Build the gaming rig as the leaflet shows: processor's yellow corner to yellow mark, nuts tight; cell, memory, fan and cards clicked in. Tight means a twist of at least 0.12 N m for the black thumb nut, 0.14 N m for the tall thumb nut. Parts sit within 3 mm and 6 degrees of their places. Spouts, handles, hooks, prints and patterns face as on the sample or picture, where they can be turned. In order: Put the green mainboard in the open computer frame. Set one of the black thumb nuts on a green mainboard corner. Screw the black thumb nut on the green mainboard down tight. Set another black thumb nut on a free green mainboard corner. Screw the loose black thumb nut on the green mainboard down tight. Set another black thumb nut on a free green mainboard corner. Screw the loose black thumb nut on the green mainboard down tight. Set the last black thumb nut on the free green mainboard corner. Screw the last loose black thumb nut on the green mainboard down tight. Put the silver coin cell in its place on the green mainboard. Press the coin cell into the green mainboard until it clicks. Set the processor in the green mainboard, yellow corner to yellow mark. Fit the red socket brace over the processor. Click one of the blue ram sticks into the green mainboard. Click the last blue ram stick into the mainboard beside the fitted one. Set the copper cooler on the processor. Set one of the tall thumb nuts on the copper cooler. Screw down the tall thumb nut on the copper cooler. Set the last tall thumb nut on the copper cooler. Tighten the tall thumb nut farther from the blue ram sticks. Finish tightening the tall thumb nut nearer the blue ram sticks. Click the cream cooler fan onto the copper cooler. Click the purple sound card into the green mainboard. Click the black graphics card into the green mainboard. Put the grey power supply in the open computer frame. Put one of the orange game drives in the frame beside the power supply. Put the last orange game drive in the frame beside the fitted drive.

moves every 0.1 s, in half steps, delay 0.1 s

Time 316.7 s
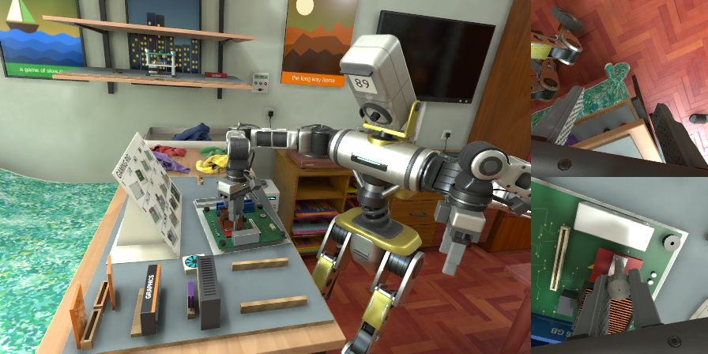C522 R486612456500600500426500432020e481567528 L601587383500600500459500409070e669554375

hold
R502500499
R502500499500472500500
R502500499500424500500
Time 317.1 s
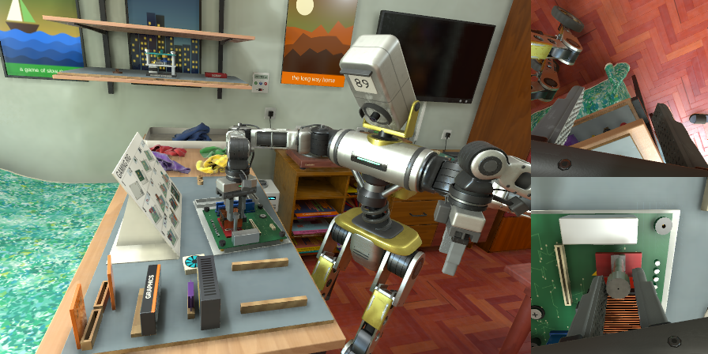C522 R486612457500600500420500440027e481567528 L601587383500600500459500409070e669554375

R500500500500390500500
R500500500500380500500
R500500500500378500500e500496500
R500500500500378500500
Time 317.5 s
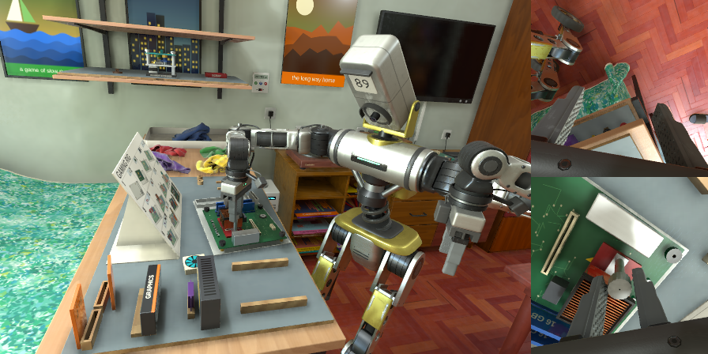C522 R486612457500600500486500401027e481567528 L601587383500600500459500409070e669554375

R500500500500378500500
R500500500500378500500
R500500500500378500500
R500500500500380500500e499492503
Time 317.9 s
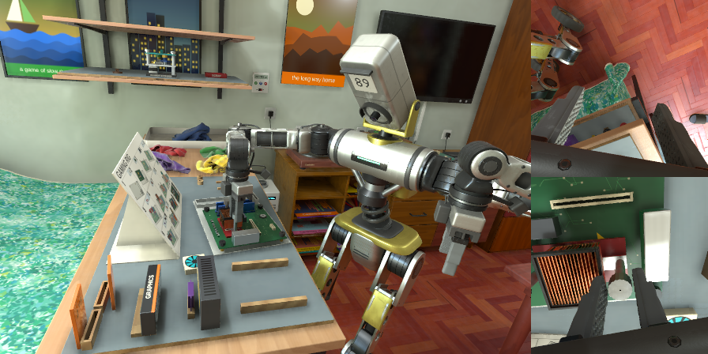C522 R486612457500600500569500427027e481567528 L601587383500600500459500409070e669554375

R500500500500380500500
R500500500499378498500
R500500500499378498500
R500500500498378501500
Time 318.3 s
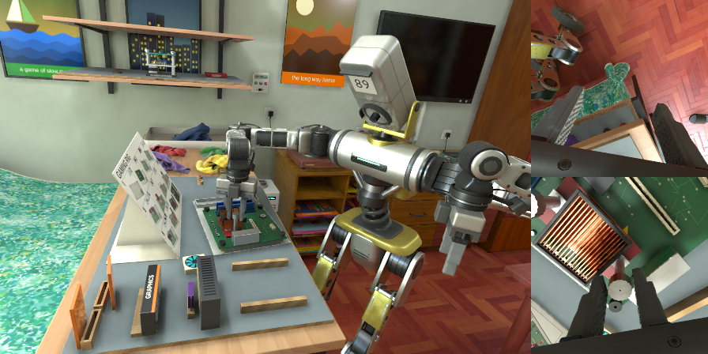C522 R486612457501600500600499508027e481566528 L601586383500600500459500409070e669554375

R500500500498378501500
R500500500500378500500
R500500500500378500500
R500500500500378500500e500494500
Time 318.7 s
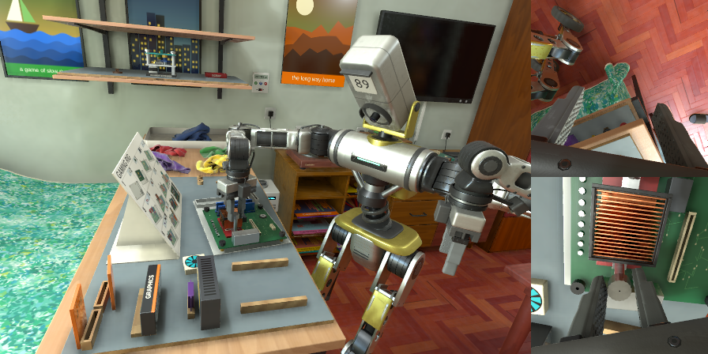C522 R486612457500600500556500583027e481567528 L601587383500600500459500409070e669554375

R500500500500378500500
R500500500500380500500
R500500500500380500500
R500500500500378500500
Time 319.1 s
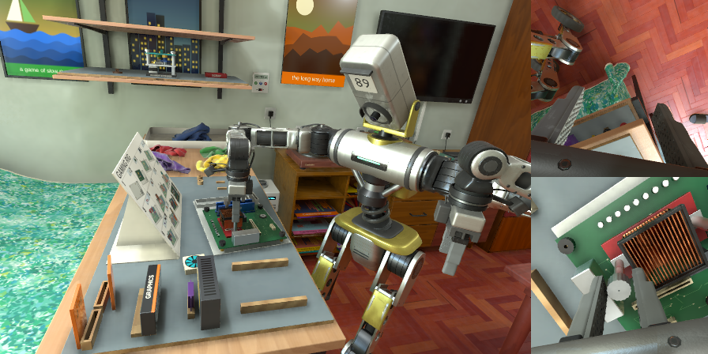C522 R486612457500600500471500596027e481566528 L601587383500600500459500409070e669554375

R500500500500378500500
R500500500500378500500
R500500500500404500500
R500500500500452500500
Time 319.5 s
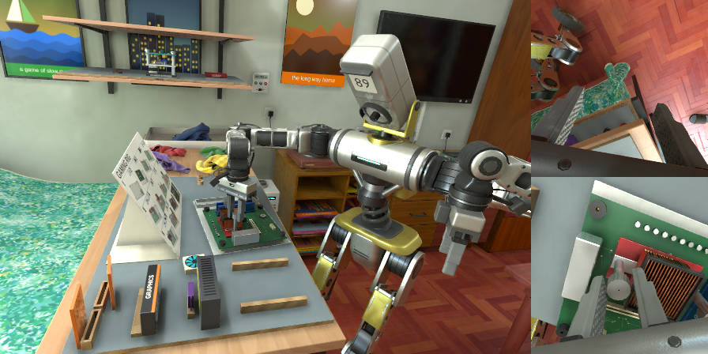C522 R486612457500600500408500538027e481566528 L601587383500600500459500409070e669554375

hold
hold
R500500500500500500473
Re500494500
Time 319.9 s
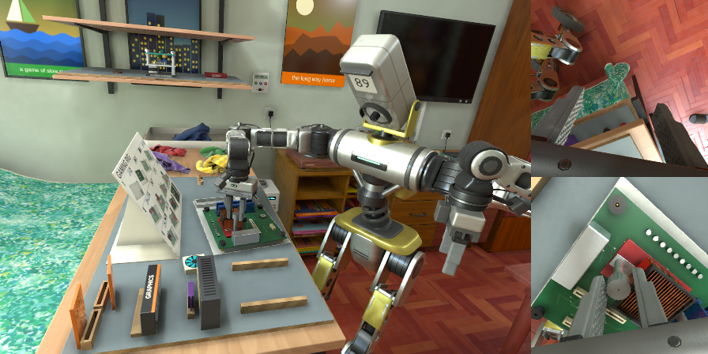C522 R486612457500600500404500527027e481566528 L601587383500600500459500409070e669554375

hold
hold
R498500501500510500500
R498500501500550500500
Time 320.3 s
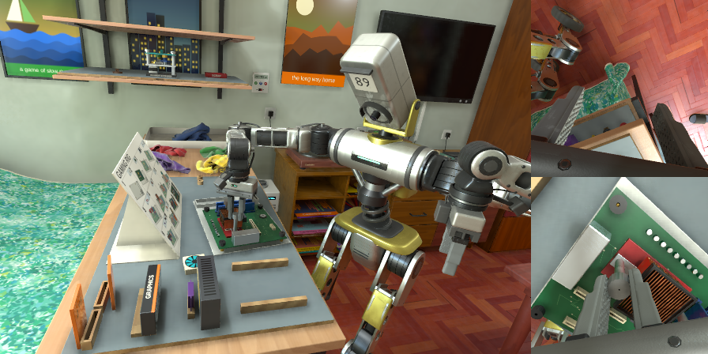C522 R486612457500600500404501527020e481566528 L601587383500600500459500409070e669554375

R498500501500596500500
R498500501500618500500
R498500501502622499500
R498500501502624499500e499496498
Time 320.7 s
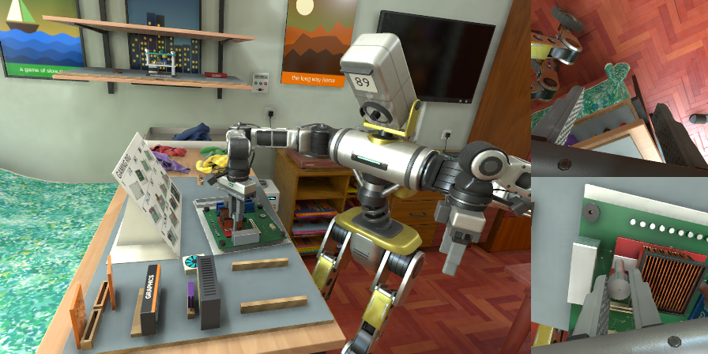C522 R486612456500600500442501582020e481566528 L601587383500600500459500409070e669554375

R498500501500624500500
R498500501501624502500
R498500501503622501500
R498500501502622499500
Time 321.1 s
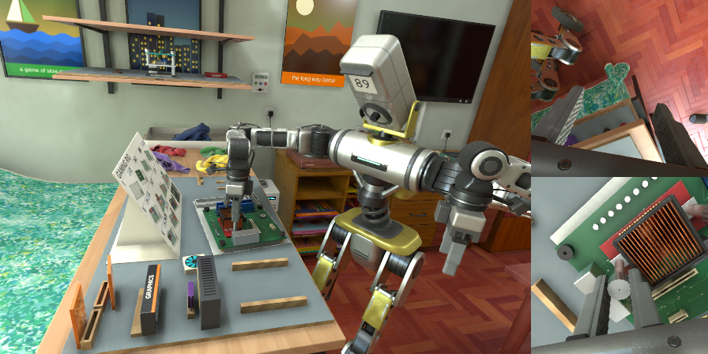C522 R486612456500600500528500596020e481566528 L601586383500600500459500409070e669554375

R498500501500622500500
R498500501500622500500e500494500
R498500501502622499500
R498500501502622499500
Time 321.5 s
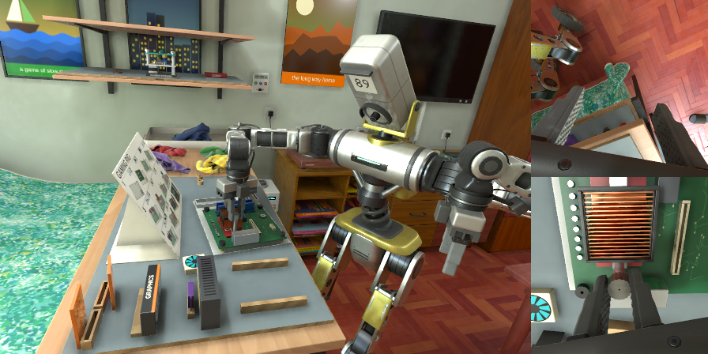C522 R486612456500600500593500538020e481566528 L601586383500600500459500409070e669554375

R498500501502622499500
R498500501502622499500
R499500503502622499500
R499500503502622499500
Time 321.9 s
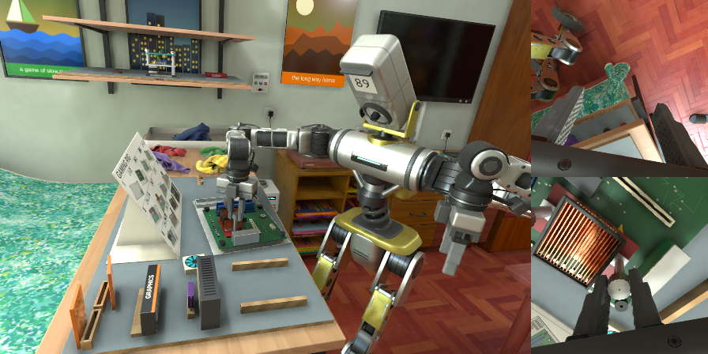C522 R486612456500600500587500451020e481567528 L601587383500600500459500409070e669554375

R498500501500622500500e500498500
R500500500500622500500
R500500500500622500500
R500500500500622500500
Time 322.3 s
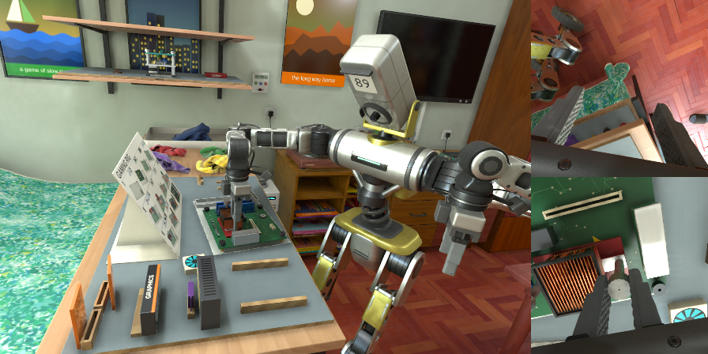C522 R486612456500600500516500401020e481567528 L601587383500600500459500409070e669554375

R500500500500622500500e500498500
R500500500500622500500
R500500500500612500510
R500500500500572500506
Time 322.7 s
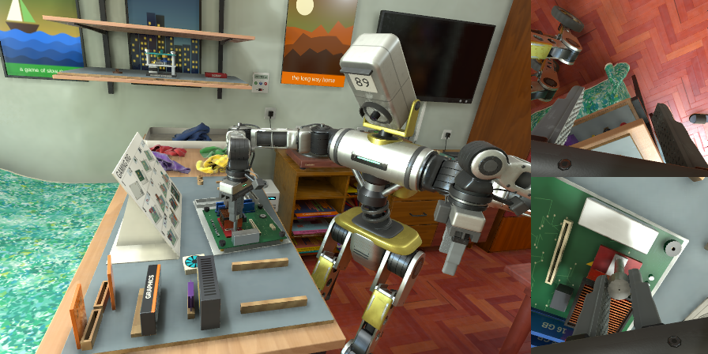C522 R486612457500600500433500426020e481567528 L601587383500600500459500409070e669554375

hold
hold
R500502500500492500500
R500502500500450500500
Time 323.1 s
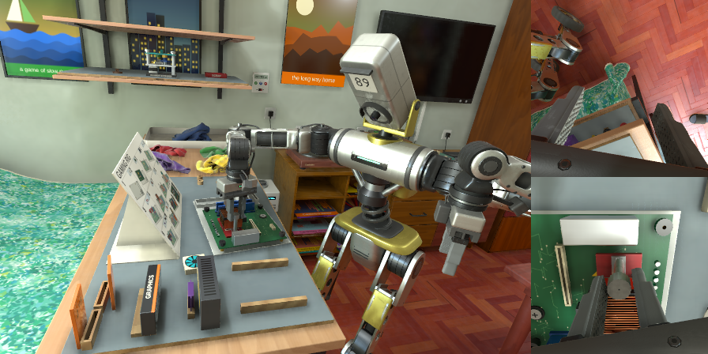C522 R486612456500600500419500441026e481567528 L601587383500600500459500409070e669554375

R500500500500404500500
R500498500500384500500
R500500500500380500500e499490498
R500500500500378500500
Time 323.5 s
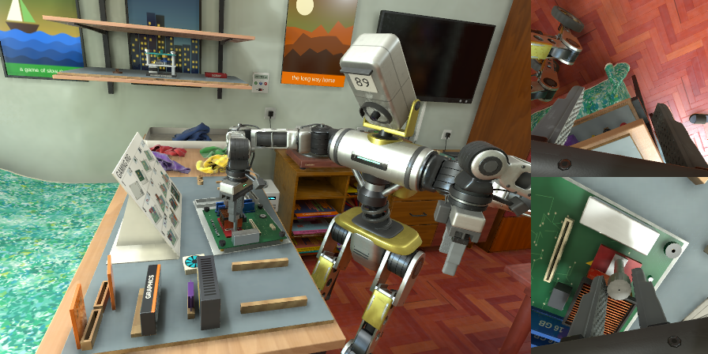C522 R486612456500600500474500403026e481566528 L601587383500600500459500409070e669554375

R500500500500378500500
R500500500500378500500
R500500500500378500500
R500500500500378500500
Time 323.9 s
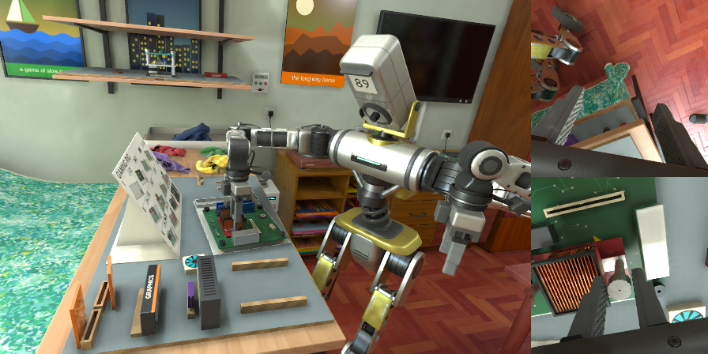C522 R486612456500600500560500420026e481566528 L601586383500600500459500409070e669554375

R500500500500378500500
R500500500500378500500
R500500500500378500500
R500500500500378500500e500496500
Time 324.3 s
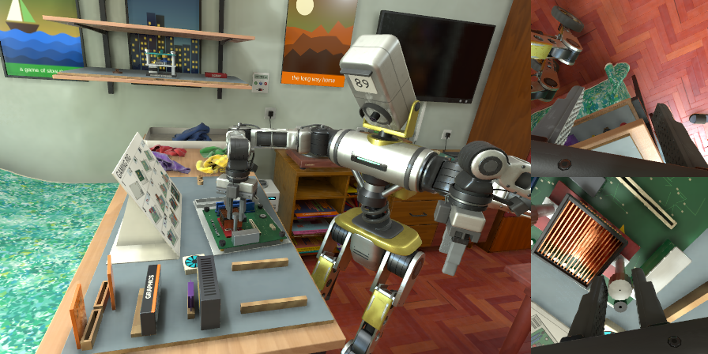C522 R486612456500600500600500497026e481567528 L601587383500600500459500409070e669554375

R500500500500378500500
R500500500500380500500
R500500500500380500500
R500500500500378500500
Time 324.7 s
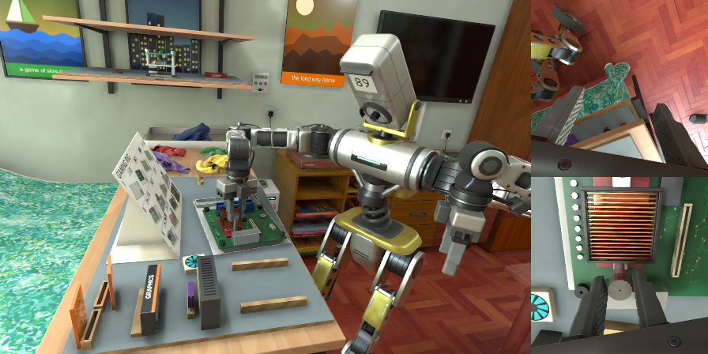C522 R486612456500600500565500576026e481566528 L601587383500600500459500409070e669554375

R500500500500378500500
R500500500500378500500e499490503
R500500500500378500500
R500498500502378499500
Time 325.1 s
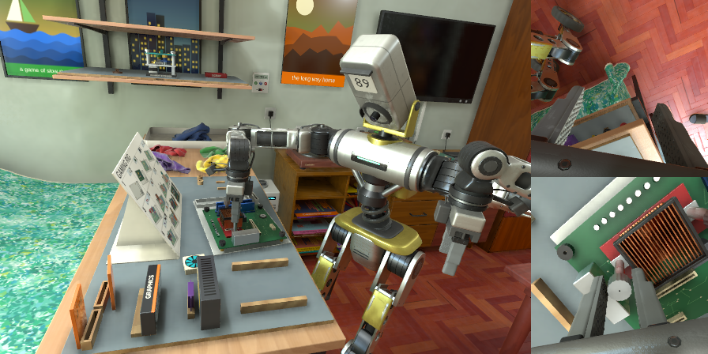C522 R486612456500600500481500598026e481565528 L601587383500600500459500409070e669555375

R500498500500378500500
R500500500500378500500
R498502501500388500500
R500502500500428500500
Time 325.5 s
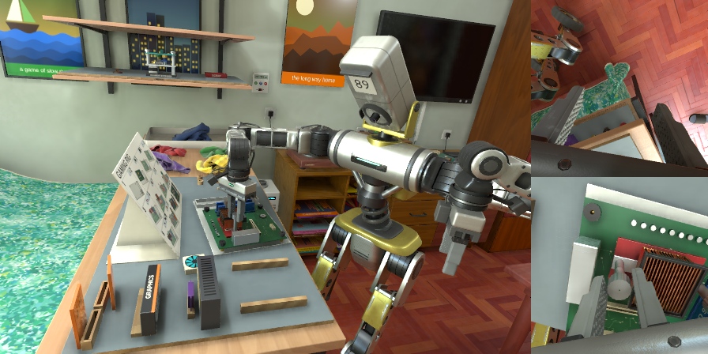C522 R486612456500600500412500547026e481566528 L601586383500600500459500409070e669554375

hold
R500500500500496500500
hold
R500500500500500500474
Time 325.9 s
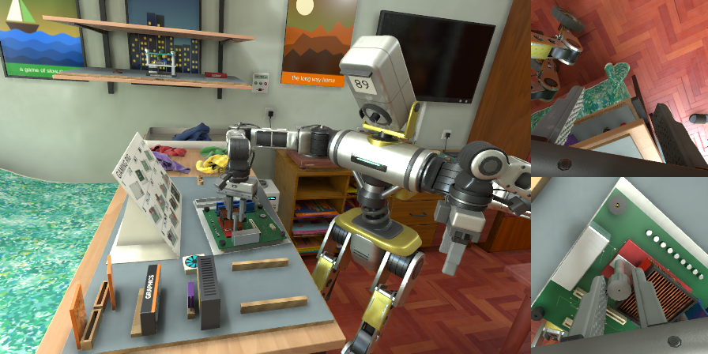C522 R486612456500600500404500527026e481566528 L601587383500600500459500409070e669554375

hold
hold
hold
R498498501500508500500
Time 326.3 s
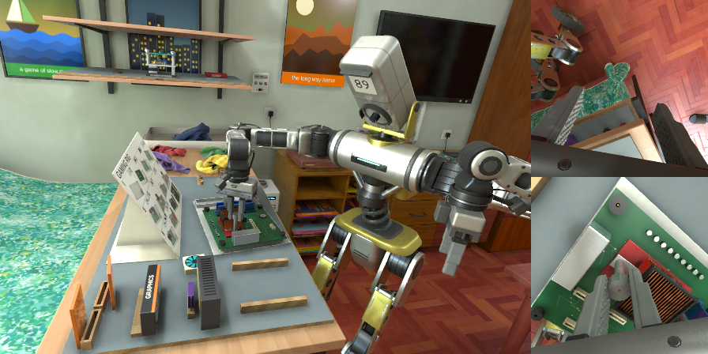C522 R486612456500600500404500527020e481566528 L601587383500600500459500409070e669554375

R498500501500550500500
R498500501500596500500
R498500501500618500500
R500500500502622499500e500496500
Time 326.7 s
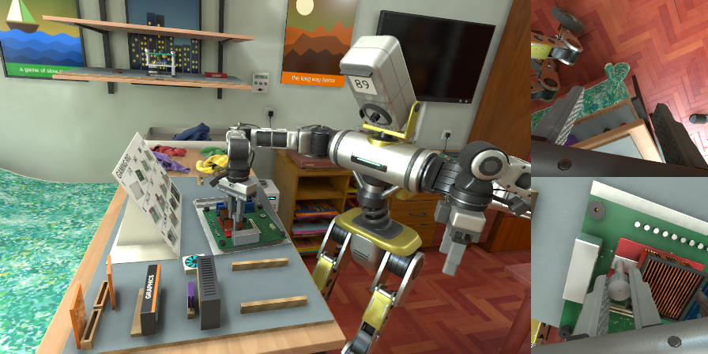C522 R486612456500600500434500575020e481566528 L601587383500600500459500409070e669554375

R500500500502622499500
R498498501500622500500
R498500501500622500500
R498500501500622500500
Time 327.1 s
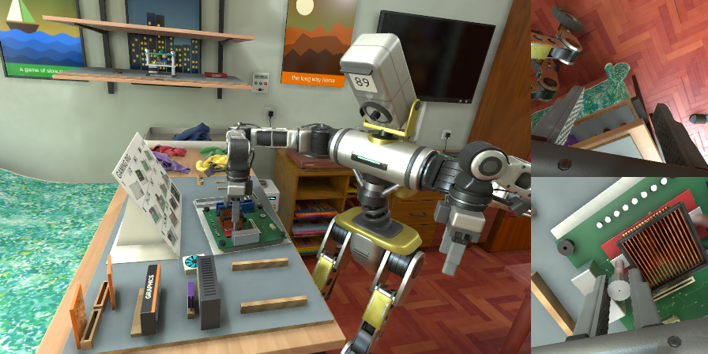C522 R486612456500600500517500598020e481566528 L601587383500600500459500409070e669554375

R498500501500622500500e500498500
R498498501500622500500
R498500501502622499500
R498500501502622499500
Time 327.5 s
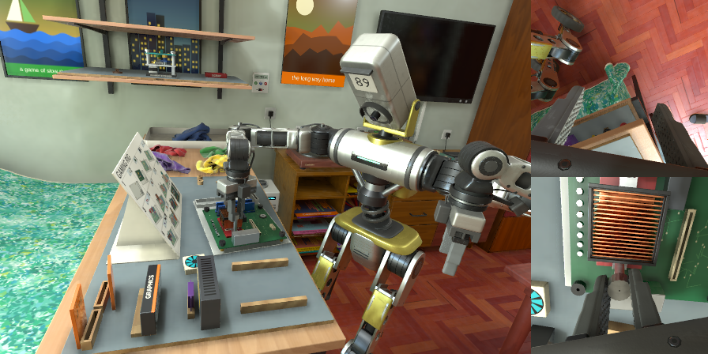C522 R486612456500600500588500548020e481566528 L601587383500600500459500409070e669554375

R498498501500622500500e500498500
R498498501500622500500
R498498501502622499500
R498500501502622499500
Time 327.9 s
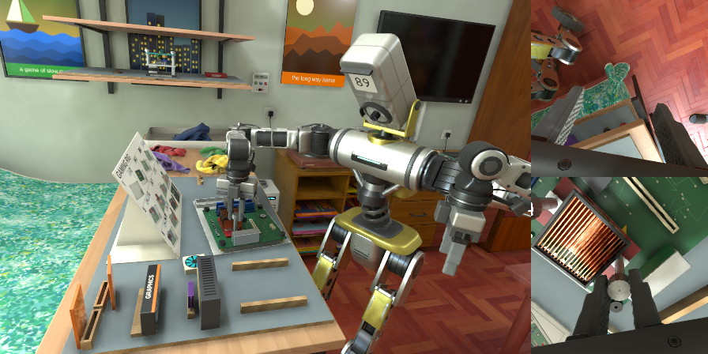C522 R486612456500600500592500461020e481567528 L601587383500600500459500409070e669554375

R500498500500622500500e499494498
R498498501500622500500
R498498501500622500500
R498500501500622500500
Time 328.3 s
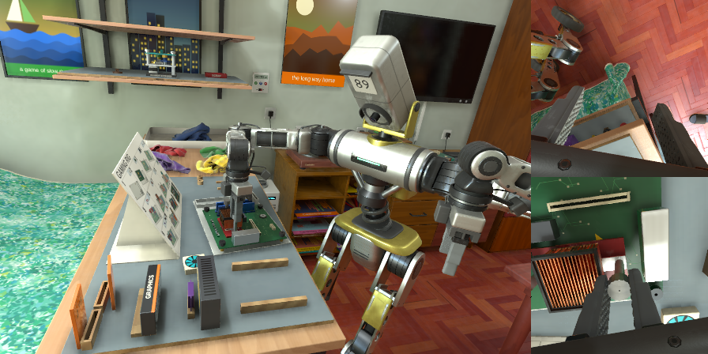C522 R486612456500600500527500404020e481566528 L601587383500600500459500409070e669554375

R498498501500622500500
R498498501500622500500
R500498500500622500500
R500500500500614500510
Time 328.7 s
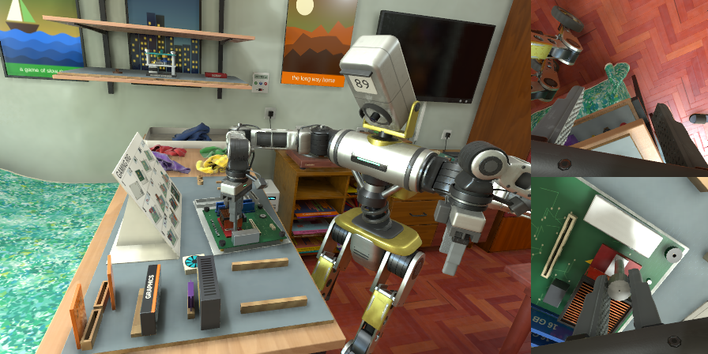C522 R486612456500600500441500419020e481567528 L601587383500600500459500409070e669554375

R498498501500572500506e500494500
hold
R500500500
R502502499502492499500
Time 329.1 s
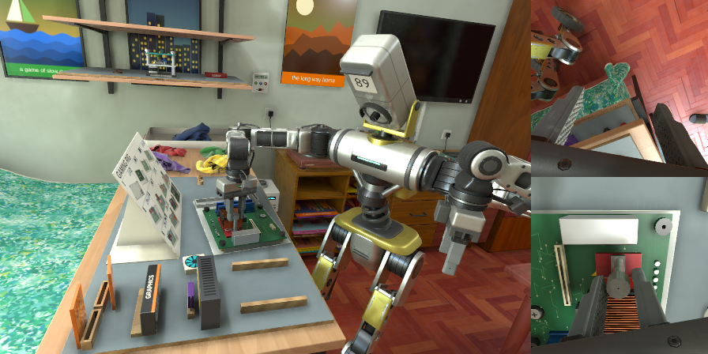C522 R486612457500600500419500441026e481567528 L601587383500600500459500409070e669554375

R502502499500452500500
R500500500500408500500
R500500500500388500500
R500500500500384500500
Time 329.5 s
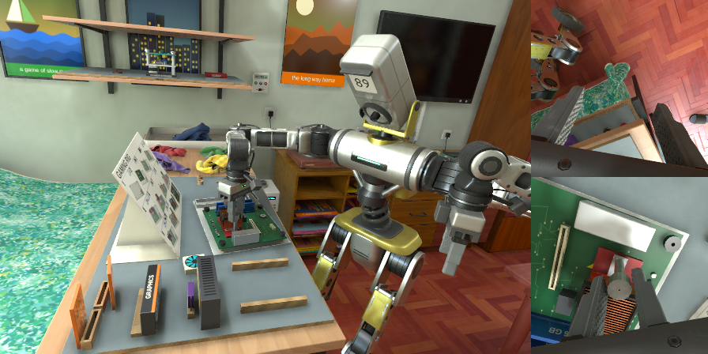C522 R486612457500600500462500408026e481567528 L601587383500600500459500409070e669554375

R500500500500384500500
R500500500500384500500
R500500500500384500500
R500500500500384500500e499490503
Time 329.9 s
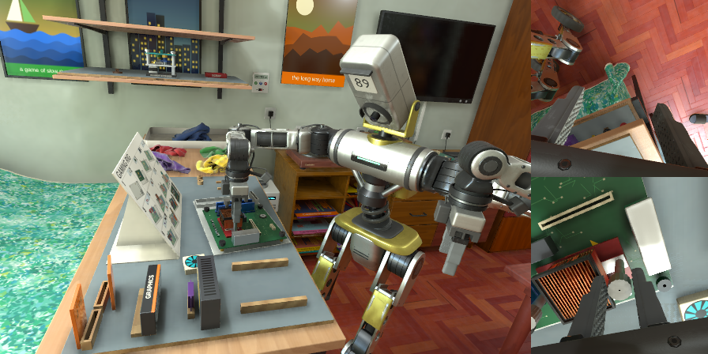C522 R486612456500600500545500411026e481567528 L601587383500600500459500409070e669554375

R500500500500382500500
R500498500499382498500
R500498500499384498500
R500500500500384500500
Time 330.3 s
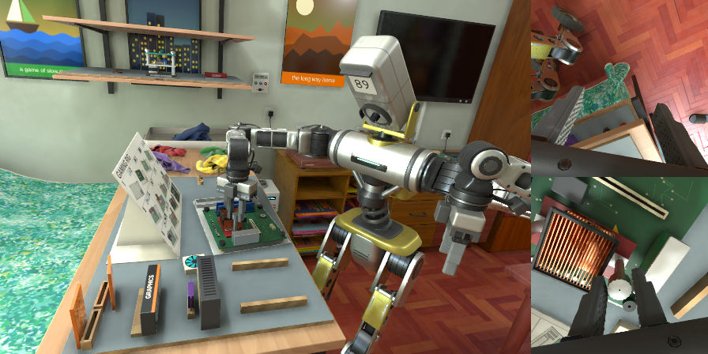C522 R486612456501600500597499476026e481566528 L601586383500600500459500409070e669554375

R500500500500384500500
R500500500500384500500
R500500500498384501500
R500500500498382501500
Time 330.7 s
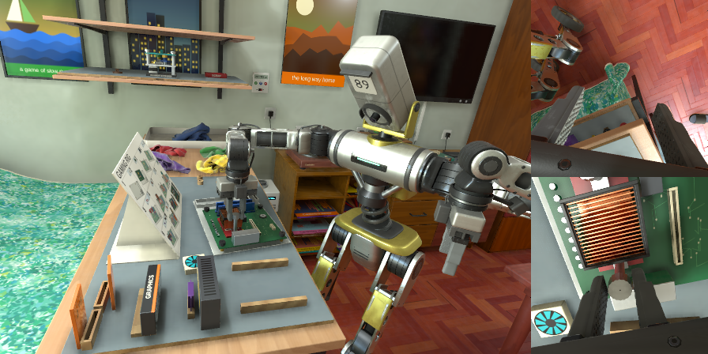C522 R486612456500600500582500558026e481567528 L601587383500600500459500409070e669554375

R500500500500384500500e500494500
R500502500502384499500
R500500500500384500500
R500500500500384500500
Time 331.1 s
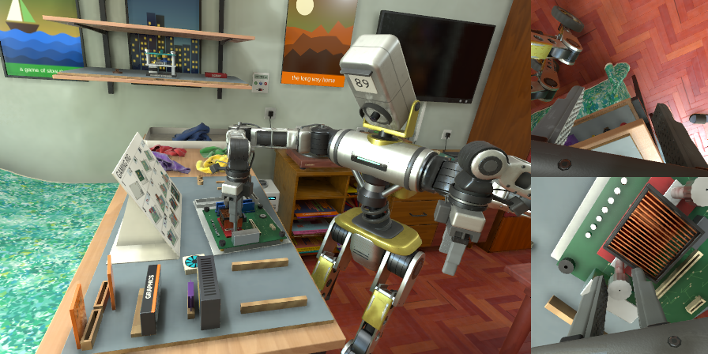C522 R486612456500600500510500600026e481566528 L601587383500600500459500409070e669554375

R500500500500384500500
R500500500500382500500
R500500500500382500500
R500500500500392500500e500496500
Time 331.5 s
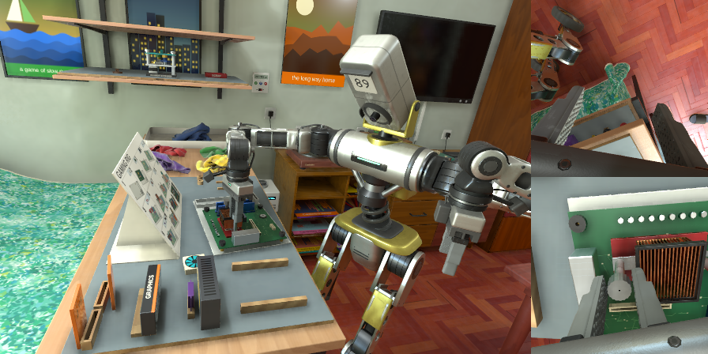C522 R486612456500600500431500572026e481566528 L601587383500600500459500409070e669554375

R500500500500432500500
R500500500500474500500
hold
hold
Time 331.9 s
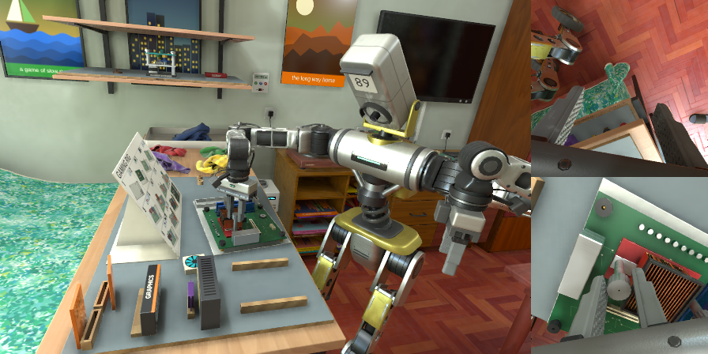C522 R486612456500600500412500547026e481566528 L601587383500600500459500409070e669554375

R500500500500500500474
hold
hold
hold
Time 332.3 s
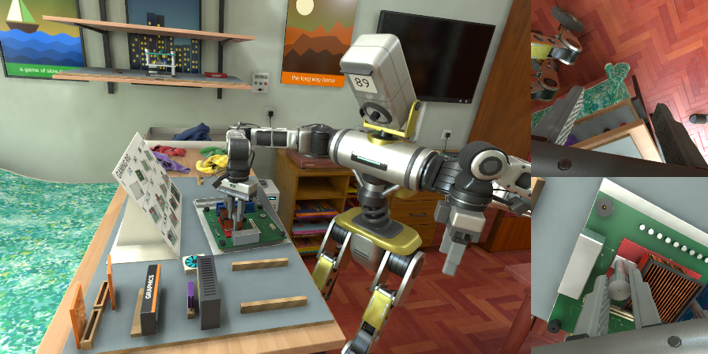C522 R486612456500600500412500547020e481566528 L601587383500600500459500409070e669554375

R500500500500510500500
R500500500500550500500
R500500500500592500500
R500500500500614500500
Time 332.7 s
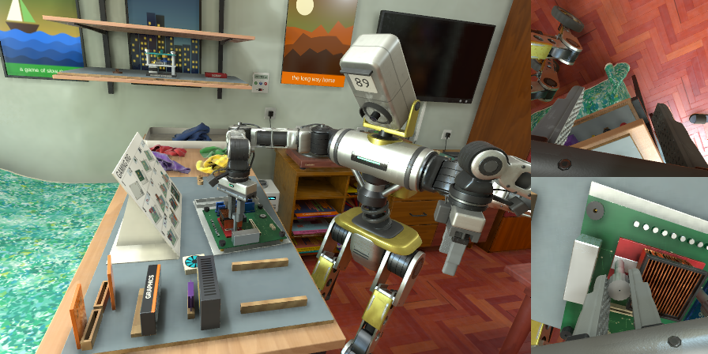C522 R486612456500600500434500575020e481566528 L601587383500600500459500409070e669554375

R500500500500620500500e499494498
R500500500500620500500
R500500500500620500500
R500500500500620500500
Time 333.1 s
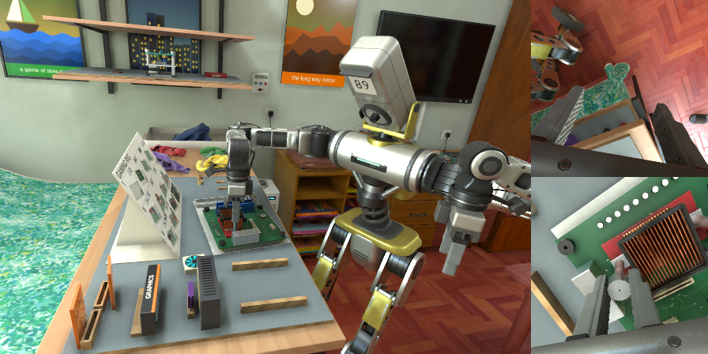C522 R486612456500600500515500599020e481566528 L601586383500600500459500409070e669555375

R500500500500620500500
R500500500500620500500
R500500500500622500500
R500500500500622500500
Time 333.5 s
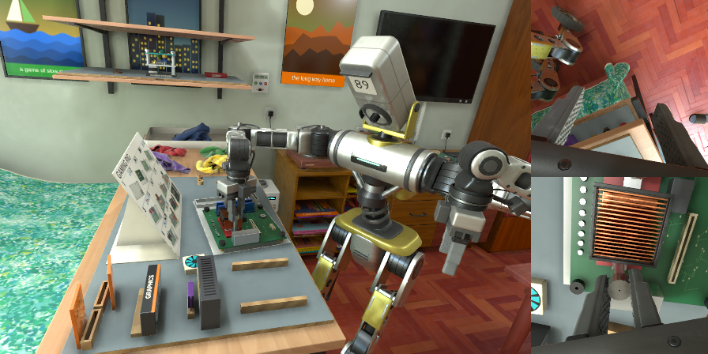C522 R486612456500600500585500552020e481567528 L601587383500600500459500409070e669555375

R500500500500622500500e500496500
R500500500500622500500
R498500501500622500500
R498500501500624500500
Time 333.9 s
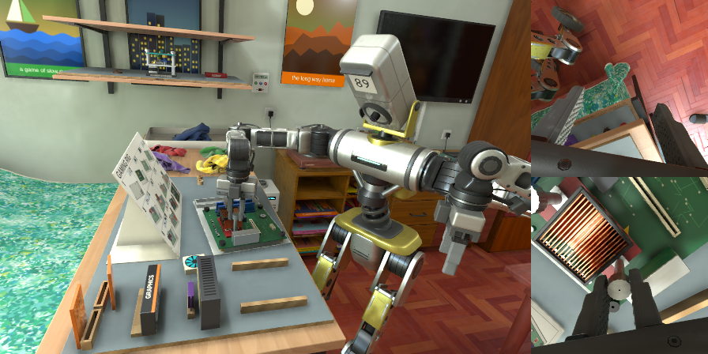C522 R486612456500600500595500468021e481566528 L601587383500600500459500409070e669554375

R498500501500622500500
R498500501500622500500
R498500501500624500500e500496500
R498500501500622500500
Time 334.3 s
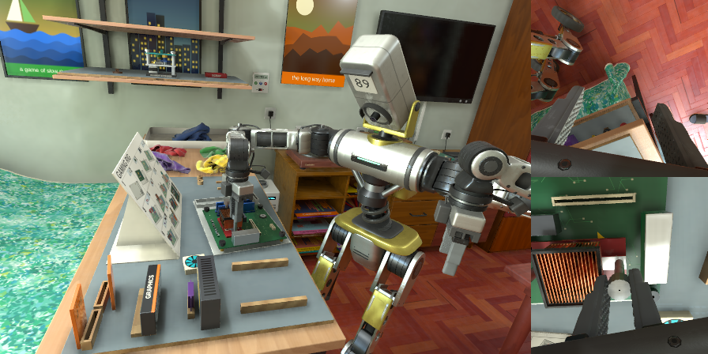C522 R486612456500600500535500406021e481567528 L601587383500600500459500409070e669554375

R500500500500622500500
R501502502500612500500
R500502500500596500500
R500500500502560499500
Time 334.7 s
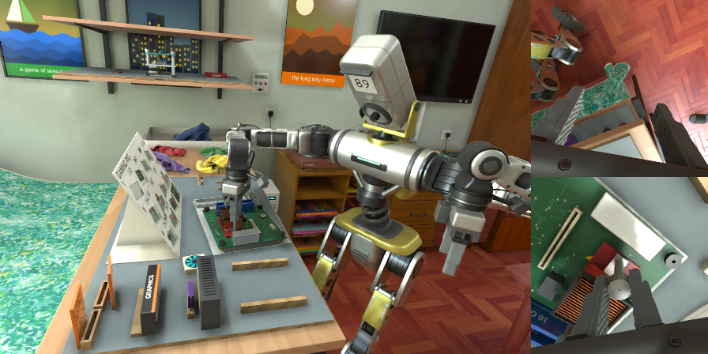C522 R486612456500600500458500409020e481567528 L601587383500600500459500409070e669554375

hold
R500500500500506500500
hold
R500500500500508500500
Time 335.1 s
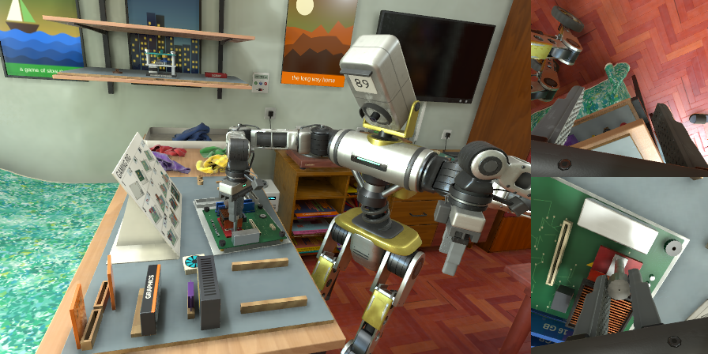C522 R486612456500600500449500414020e481567528 L601587383500600500459500409070e669554375

R500500500500536500500
R500500500500568500500
R500500500500574500500e500496500
R500500500500562500500
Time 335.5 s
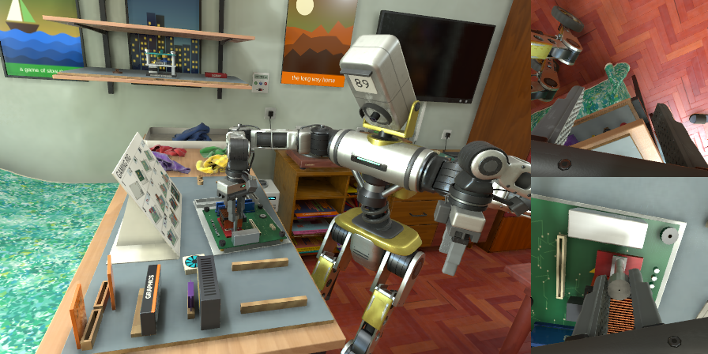C522 R486612457500600500421500438020e481567528 L601586383500600500459500409070e669554375

R500500500500542500500
R500500500500524500510
R500500500500512500506
hold
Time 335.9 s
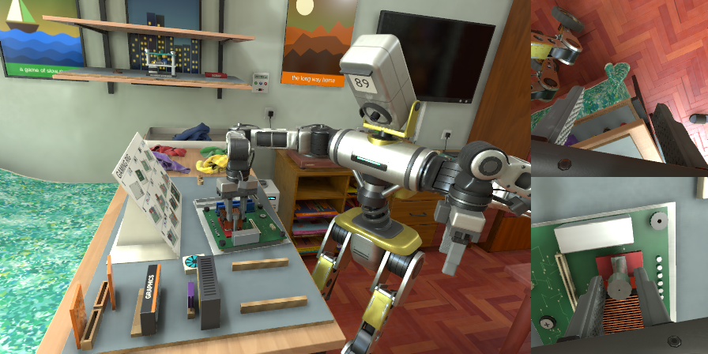C522 R486612457500600500410500456026e481567528 L601587383500600500459500409070e669554375

hold
hold
hold
R498480501500486500500
R497460503500468500500
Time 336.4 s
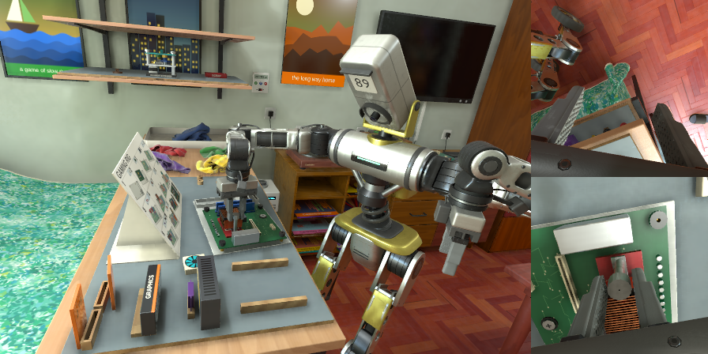C522 R486611457500600500412500453026e481566528 L601587383500600500459500409070e669554375

R496460511500436500500
R493474519500408500505
R489486525500394500500
R488492527500390500500
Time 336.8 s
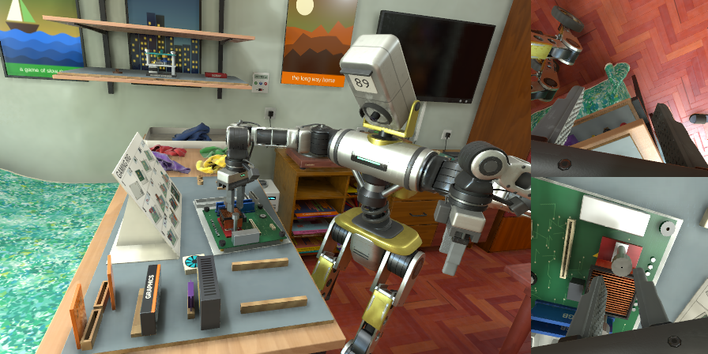C522 R485604460500600500454500411031e481564531 L601587383500600500459500409070e669554375

R490498527500388500500
R491500524500388500500e505494524
R490500522500388500500
R490500522500388500500
